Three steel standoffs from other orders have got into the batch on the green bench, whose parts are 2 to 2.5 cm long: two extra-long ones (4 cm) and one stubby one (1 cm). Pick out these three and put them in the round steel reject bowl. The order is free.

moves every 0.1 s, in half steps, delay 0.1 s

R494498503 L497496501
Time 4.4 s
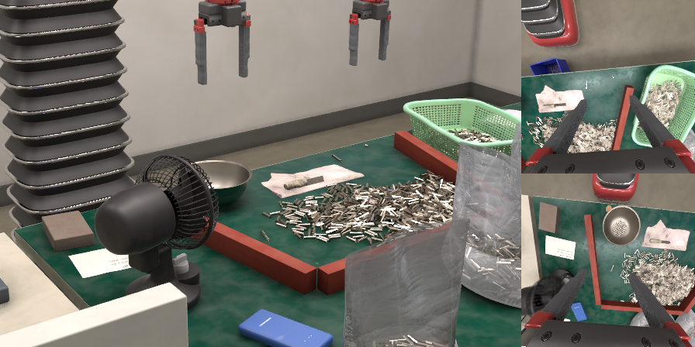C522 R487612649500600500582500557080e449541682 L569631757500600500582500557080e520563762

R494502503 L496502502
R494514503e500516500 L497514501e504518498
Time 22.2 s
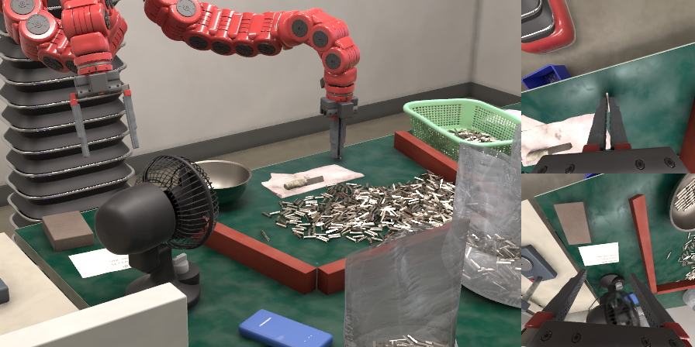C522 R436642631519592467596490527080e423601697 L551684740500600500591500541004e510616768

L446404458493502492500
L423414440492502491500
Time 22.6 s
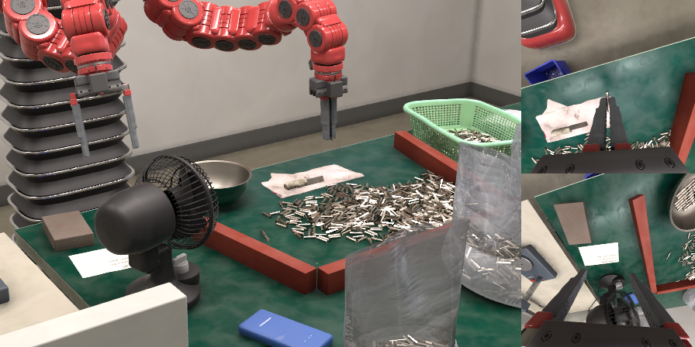C522 R436642631519592467596490527080e423601697 L544670734506600497591496541004e510611772

L381476405493504501500
L380484404
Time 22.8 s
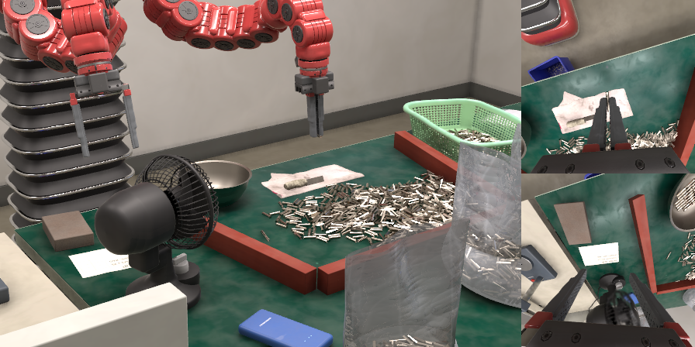C522 R435642631519592467596490527080e423601697 L536667727507600495591496541004e508609772

L379488401495504502500
L378490403
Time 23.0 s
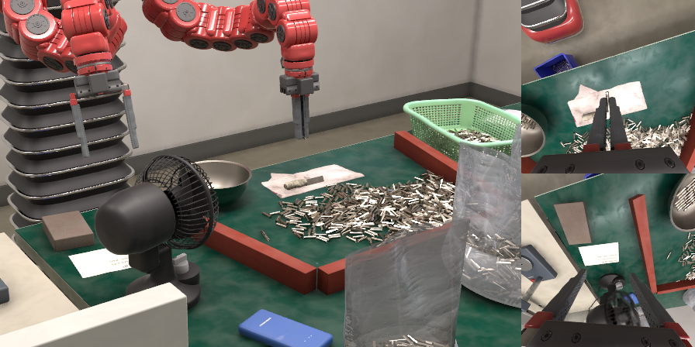C522 R436642631519592467596490527080e423601697 L527666719507600494592496540004e505609769

L379488401495502502500
L381488402495502502500
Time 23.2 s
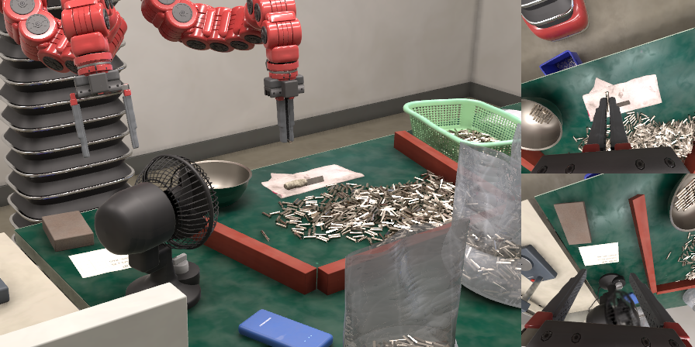C522 R436642631519592467596490527080e423601697 L518666712506600493592497539004e502608764

L381488402494502503500
L381490405
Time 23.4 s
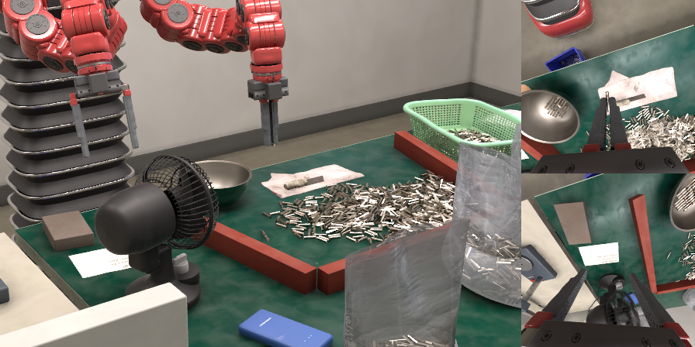C522 R436642631519592467596490527080e423601697 L509665704506599492592498539004e499608759

L381492405496504502500
L381498405
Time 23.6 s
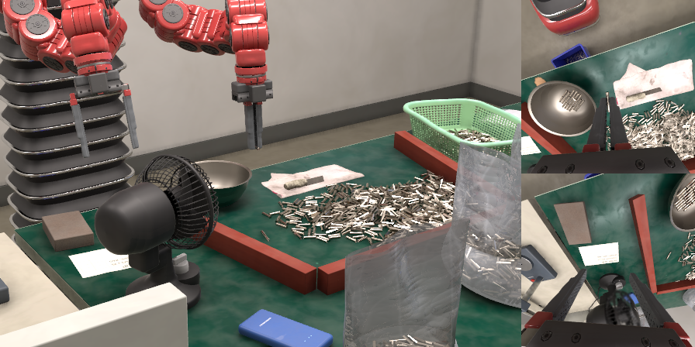C522 R435642631519592467596490527080e423601697 L498664695505599490592499538004e492608749

L386514405501504503500
L394534412504502505500
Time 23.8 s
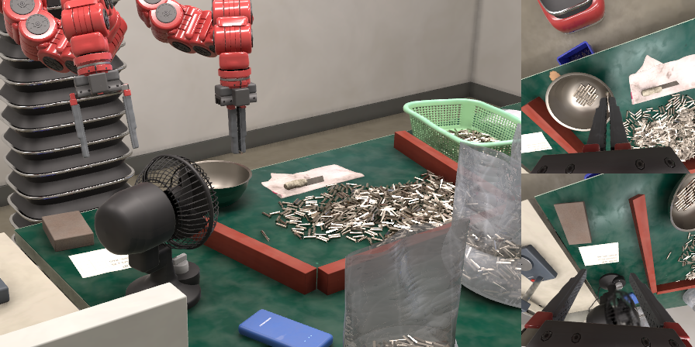C522 R435642631519592467596490527080e423601697 L491664689504599490593500537004e489608745

L413560430507502504500
L435578449508502502500
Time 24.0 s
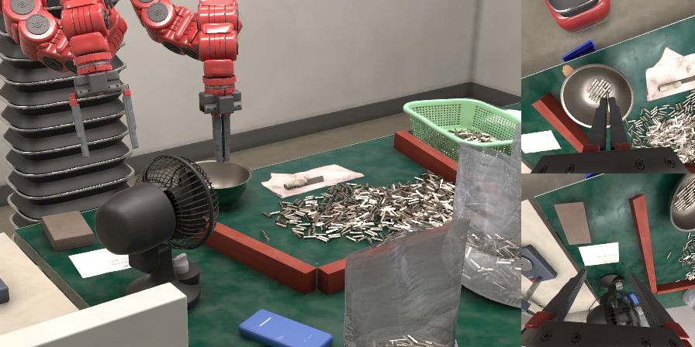C522 R435642631519592467596490527080e423601697 L483667682503600492593501537004e482609738

Re499502497 L462584474e441538466
L481576489
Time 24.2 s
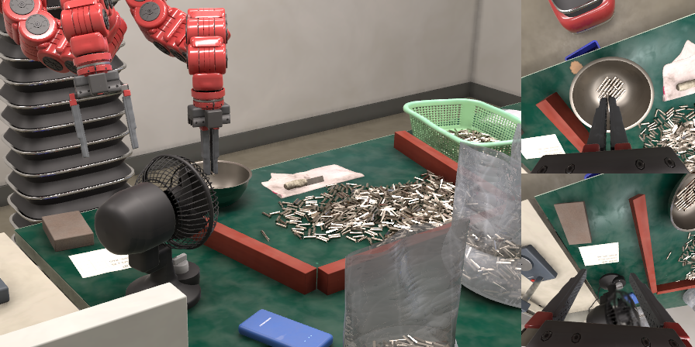C522 R435642631519592467596490527080e423601697 L477675677501600495593501536004e473613730

L494556499
L499538502498500499512
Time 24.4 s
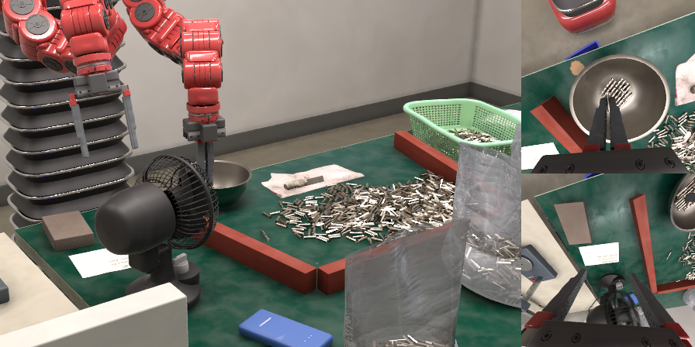C522 R435642631519592467596490527080e423601697 L476679677502600495593500536004e471615729

hold
L501508503
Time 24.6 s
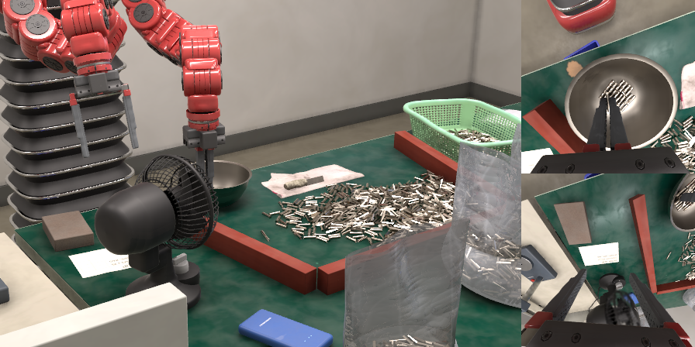C522 R435642631519592467596490527080e423601697 L476682677502600495593500536004e470616730

hold
hold
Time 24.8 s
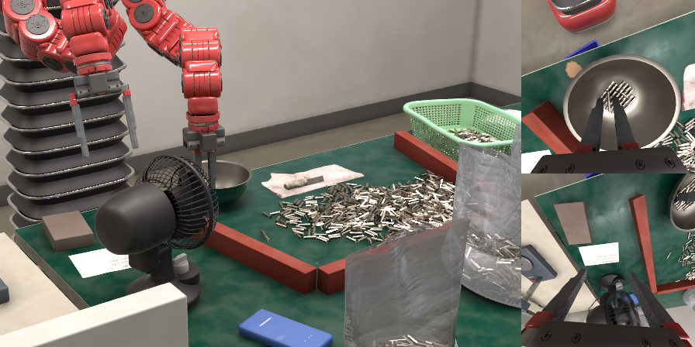C522 R435642631519592467596490527080e423601697 L476683677502600495593500536016e470617730

hold
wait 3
L501498503
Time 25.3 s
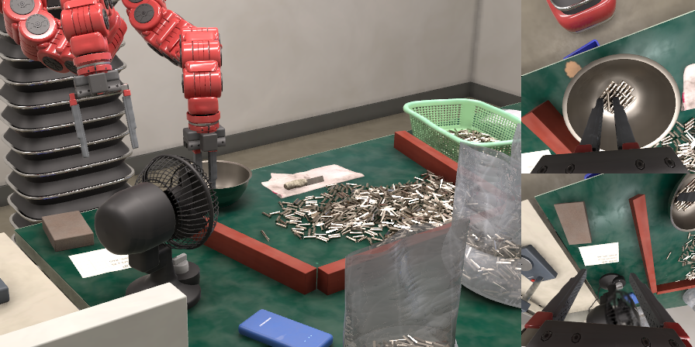C522 R435642631519592467596490527080e423601697 L477683677502600495593500536016e470617730

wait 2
L501482503
L500464500
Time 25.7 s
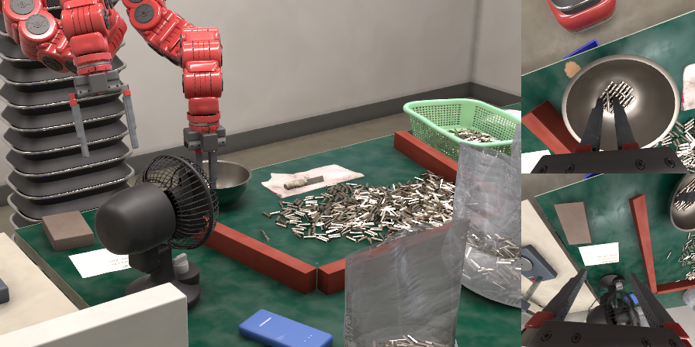C522 R435642631519592467596490527080e423601697 L477683677502600495593500536016e471617730

L506434494497500498500
L513410482490500497500
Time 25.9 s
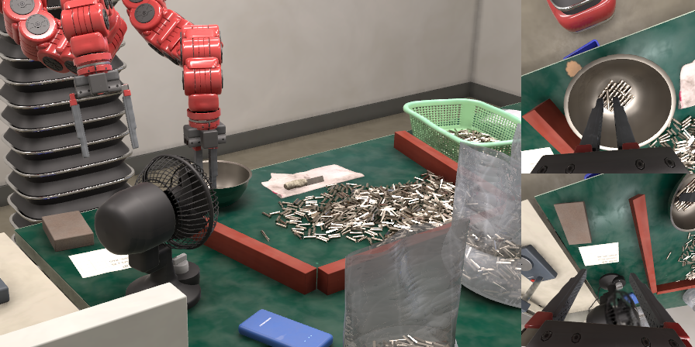C522 R435642631519592467596490527080e423601697 L477681677502600494593500536016e471617730

L533400459484502496500
L551404430477502492504
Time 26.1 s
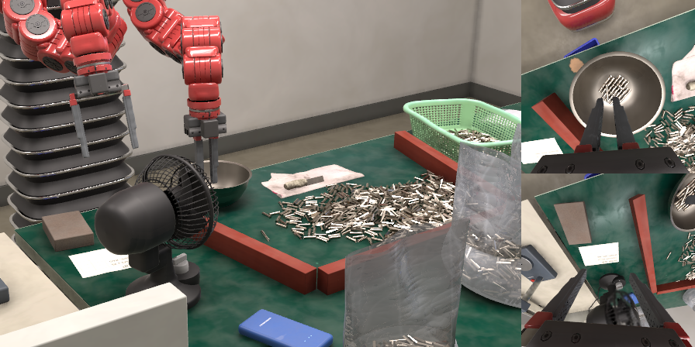C522 R435642631519592467596490527080e423601697 L478674676503600492593500536016e472614730

L571428403473504491500
L583454386471504490506
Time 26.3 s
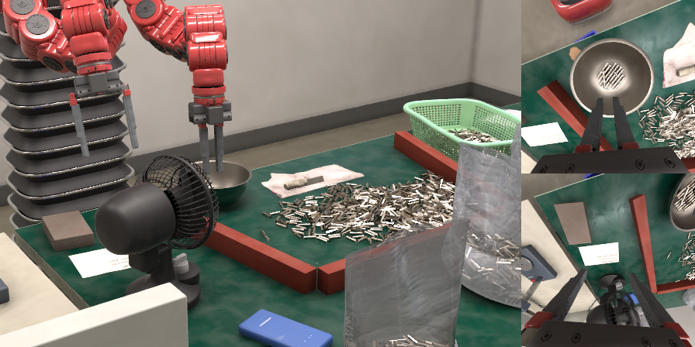C522 R435642631519592467596490527080e423601697 L482667670505599486594500535017e473609729

L590478379471504490500
L592496375470504488500
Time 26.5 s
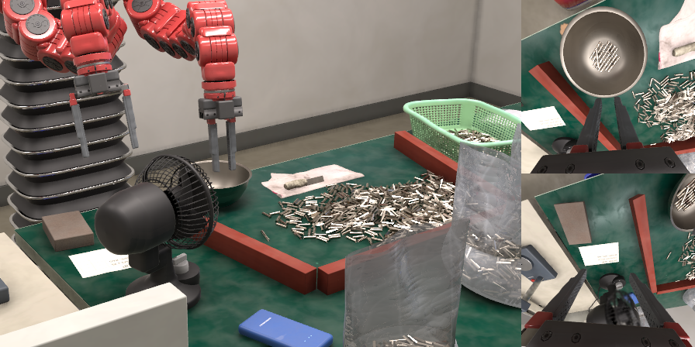C522 R435642631519592467596490527080e423601697 L488663661506597479594502534022e472606724

L592518379471504486500
L585538387471504486500
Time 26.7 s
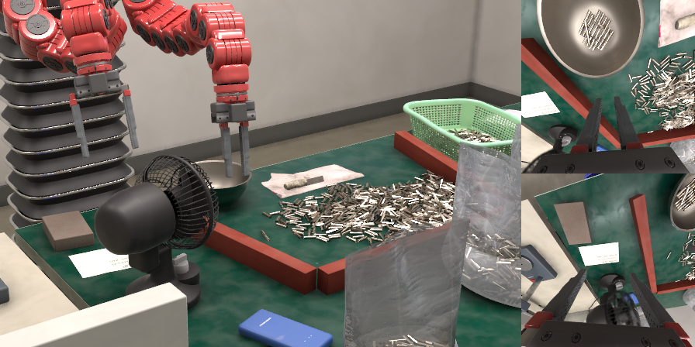C522 R435642631519592467596490527080e423601697 L496663652508596472594502534022e470604718

L569560408474504485500
L550574432477504487500
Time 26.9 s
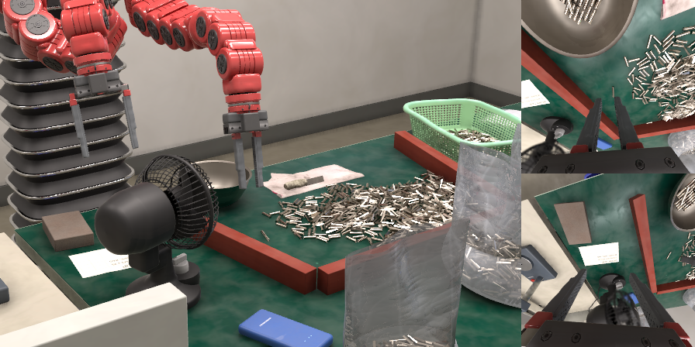C522 R435642631519592467596490527080e423601697 L502666643510593465594502533022e470601712

L530572460
L516558479
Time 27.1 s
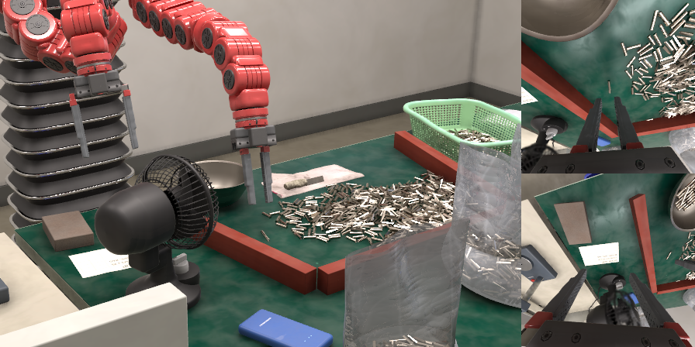C522 R435642631519592467596490527080e423601697 L506672637513591460595501532022e472599708

L506538494
hold
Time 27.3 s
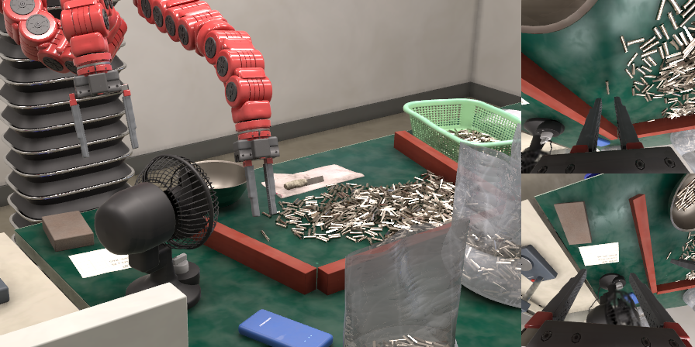C522 R435642631519592467596490527080e423601697 L507676635514590458595500531022e473600706

hold
hold
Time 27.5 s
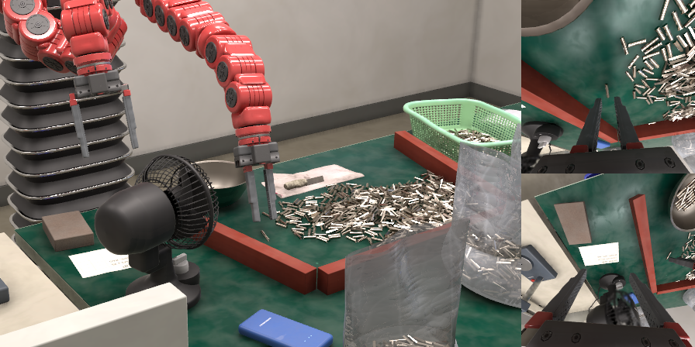C522 R435642631519592467596490527080e423601697 L507678635514589458595500531022e474600706

hold
hold
hold
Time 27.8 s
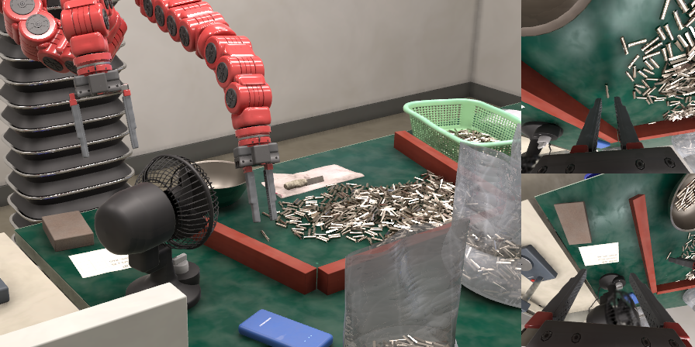C522 R435642631519592467596490527080e423601697 L507679635514589457595500531022e474601706

L497498505
hold
L497500505
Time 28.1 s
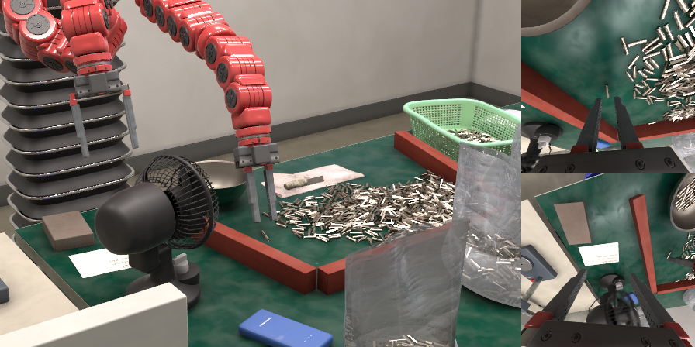C522 R435642631519592467596490527080e423601697 L507679635514589457595500531022e474601706

L499498506
hold
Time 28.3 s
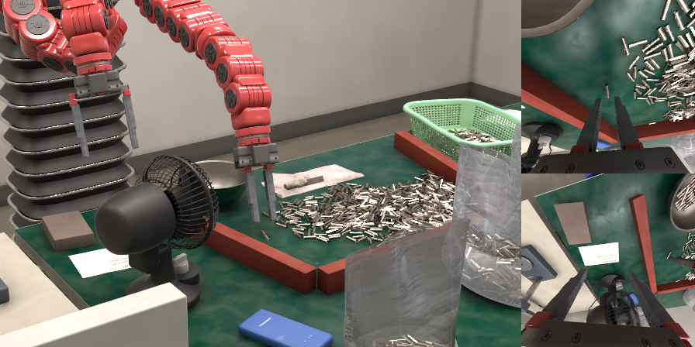C522 R435642631519592467596490527080e423601697 L507679635514589457595500531022e474601706

hold
hold
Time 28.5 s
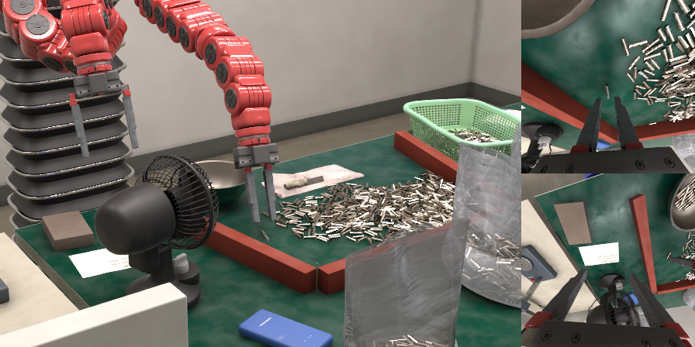C522 R435642631519592467596490527080e423601697 L507679635514589457595500531022e474601706

hold
L498510503498500499500
L498522503
L498534503497500498500
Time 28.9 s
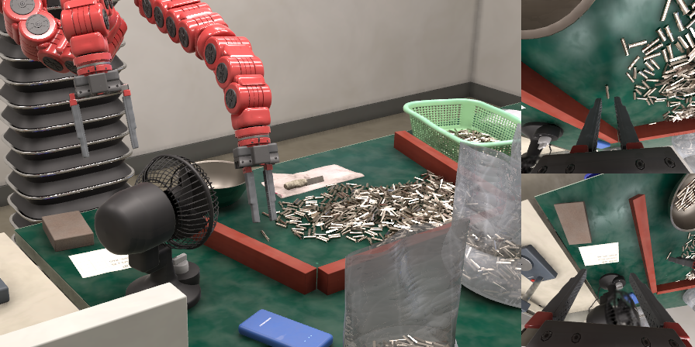C522 R435642631519592467596490527080e423601697 L507680635514589457595500531022e474602706

L498534503
L498528503
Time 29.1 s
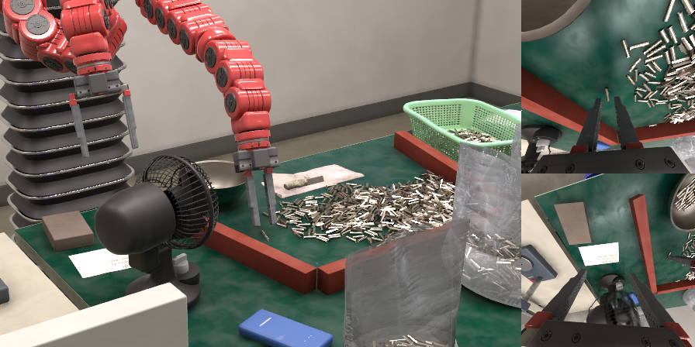C522 R435642631519592467596490527080e423601697 L507682635515589457595500531022e474603706

L498516503
L498508503
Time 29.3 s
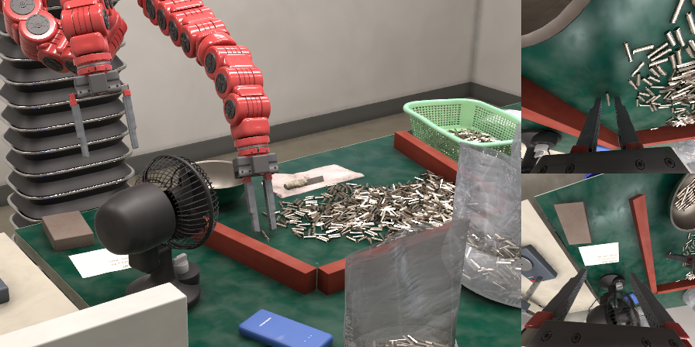C522 R435642631519592467596490527080e423601697 L507684635515589456595500531022e475604706

hold
L497500505499500502500
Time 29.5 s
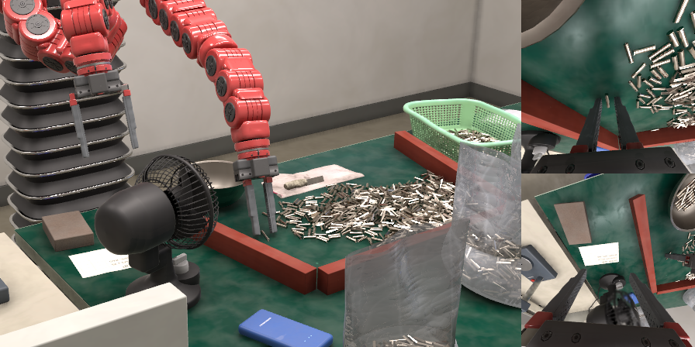C522 R435642631519592467596490527080e423601697 L507686635515588456595499531022e475605706

L499498506499500502477
hold
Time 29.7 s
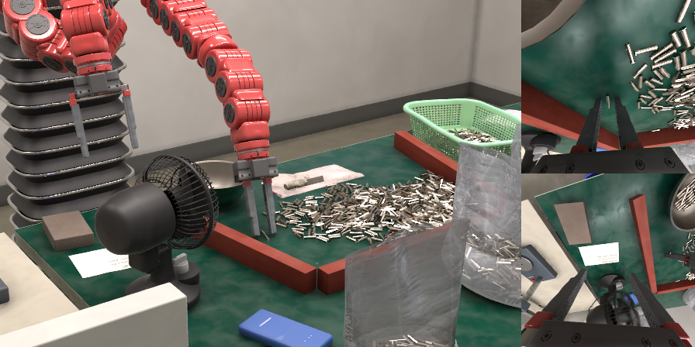C522 R435642631519592467596490527080e423601697 L507686635515588456595500531022e476605706

hold
hold
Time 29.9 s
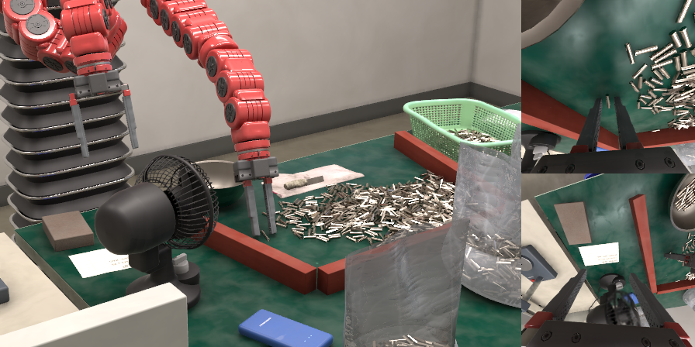C522 R435642631519592467596490527080e423601697 L507686635514588456595500531018e476605707

hold
hold
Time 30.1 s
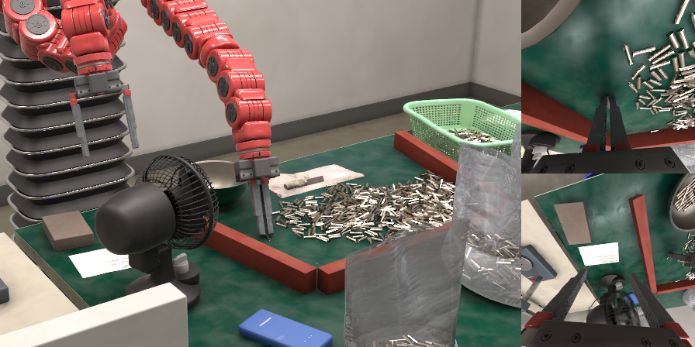C522 R436642631519592467596490527080e423601697 L508686635514588456595500531005e476605707

hold
hold
hold
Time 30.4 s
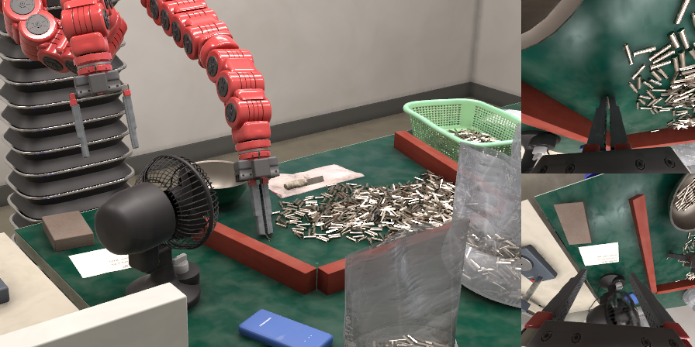C522 R435642631519592467596490527080e423601697 L508686635514588456595500531004e476605707

hold
Le503508506
Le504516509
Le504524514
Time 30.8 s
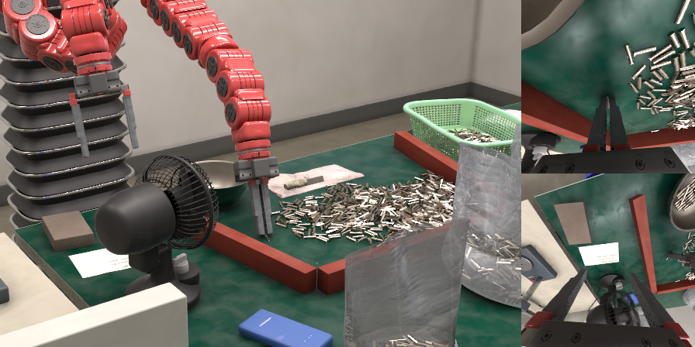C522 R435642631519592467596490527080e423601697 L507686635514589456595500531004e476606707

L498492503
L500478504
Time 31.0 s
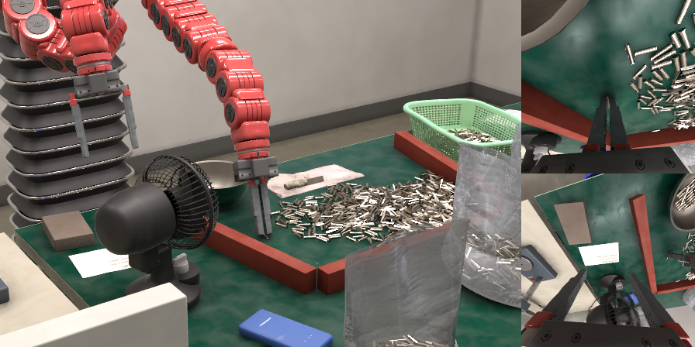C522 R435642631519592467596490527080e423601697 L507686635514588456595500531004e476608708

L499454506
L495420509
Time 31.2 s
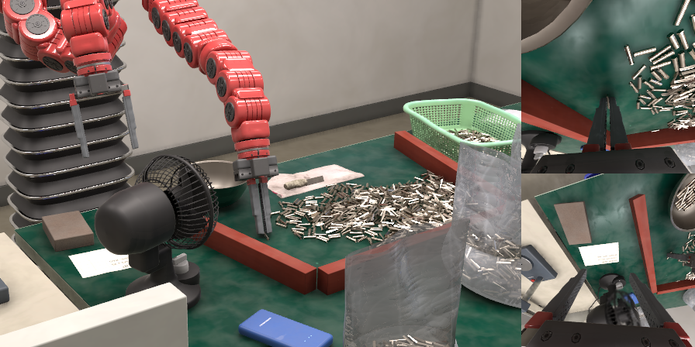C522 R435642631519592467596490527080e423601697 L507685635514589456595500531004e476611709

L489398519
L480396539500498500500e497508542
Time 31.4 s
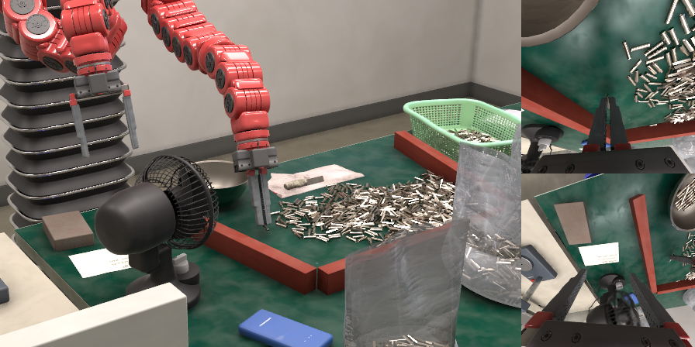C522 R435642631519592467596490527080e423601697 L506677636514588455595500531004e475613712

L469402558e500508553
Re498500499 L453426583e507516580
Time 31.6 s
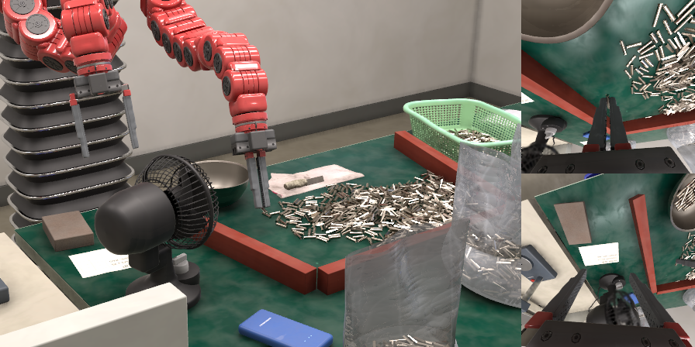C522 R435642631519592467596490527080e423601697 L505671639515588455595500532004e475613714

L441444604e521522604
L428468622e527530619
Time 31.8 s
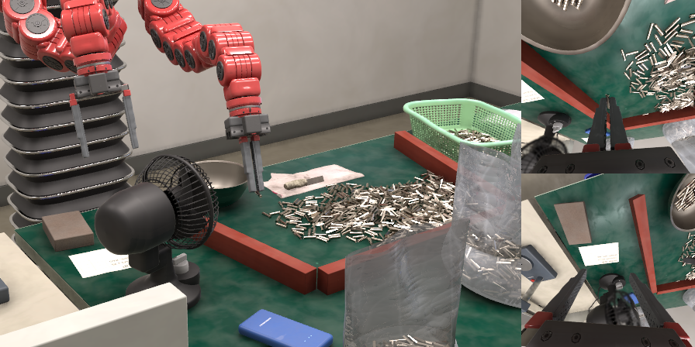C522 R435642631519592467596490527080e423601697 L502665645515588455595501533004e475615720

L419488634e527536623
L418514635
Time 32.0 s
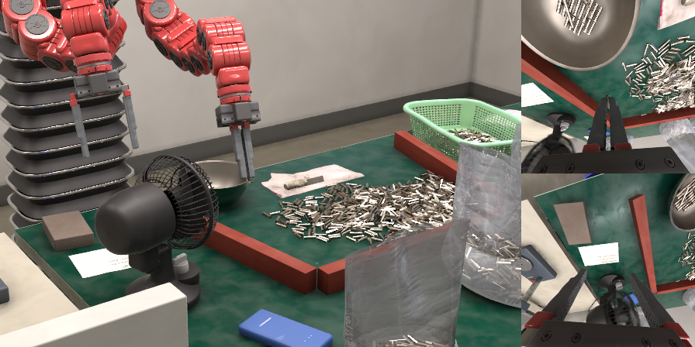C522 R436642631520592467596490527080e423601698 L497663654516588455594500533004e477617729

L423538631
R499498502 L434564612503502502500
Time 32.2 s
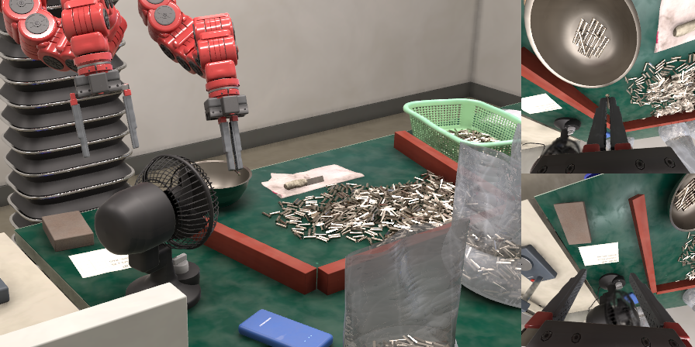C522 R436642631519592467596490527080e423600698 L491663664516588455595500532004e479620739

L451582587
L468588556
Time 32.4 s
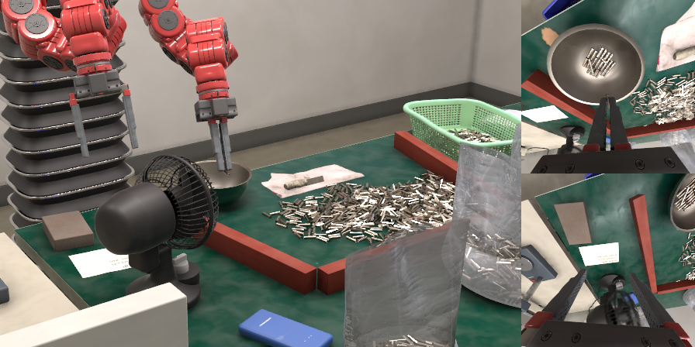C522 R435642631519592467596490527080e423600698 L486668673515588455595500532004e479625747

R499498502 L482584531
R499498502 L490562513
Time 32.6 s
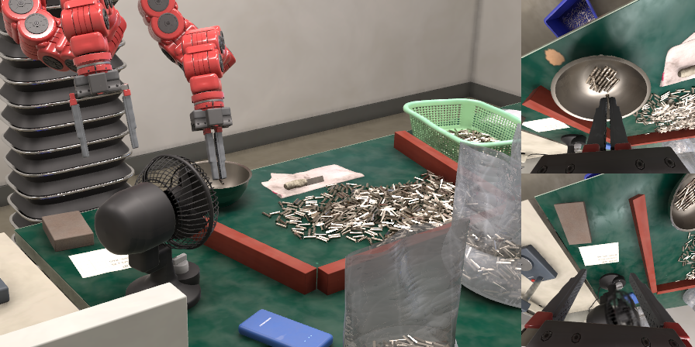C522 R435642631519592467596490527080e423600698 L483675677515588456595500532004e477630753

L496544507500500500512
L498524503
